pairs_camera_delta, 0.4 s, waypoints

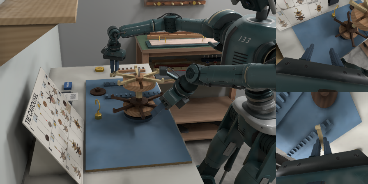R -123 -109 1741, -1 90 44, -95 -15 28, 11. L 74 59 1147, -53 54 66, 56 -36 75, 52. Base. Camera 756, 1 -90 -44

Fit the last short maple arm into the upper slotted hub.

R: position x=+2 y=-34 z=-158 rotation rx=+0.2 ry=-6.4 rz=-3.1 grip=-11 | L: position x=+0 y=+0 z=+0 | base forward=+0 left=+0 turn_left=+0.0
